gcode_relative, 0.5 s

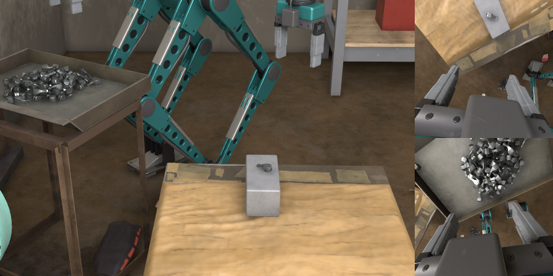R 445 84 366, 0 0 -100, 0 -100 0, 94. L 204 658 316, 2 2 -100, 9 -100 -2, 84. Camera 1297 1568 838, -59 -66 -46, -74 67 -1

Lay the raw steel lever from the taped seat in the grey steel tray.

T2 G91 G1 X35.4 Y-4.2 Z-31.6 A3.5 B-5.3 C18.2 S70.1
